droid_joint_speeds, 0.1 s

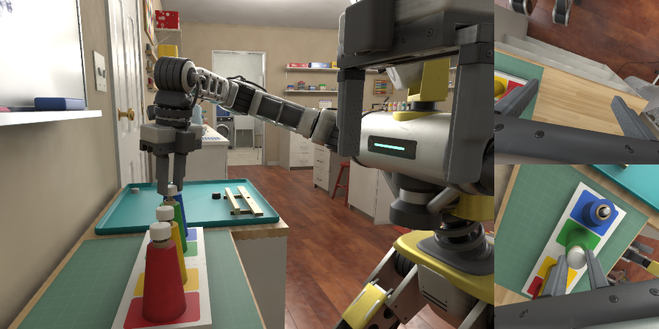R joints 112 29 -98 85 -78 97 109, 496 -143 155, 8 -10 -99, -81 -59 0, 27. L joints 138 57 -101 108 125 -110 55, 340 253 269, 0 0 -100, 0 100 0, 110. Torso joints 225. Base. Camera 535 459 304, -30 -94 -18, -95 31 0

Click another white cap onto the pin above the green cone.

[-0.12, 0.02, -0.05, 0.04, -0.09, -0.12, 0.01, 1.00, -0.02, -0.02, -0.01, -0.02, -0.01, 0.01, -0.01, 0.00, 0.000, 0.000, 0.000, 0.00]
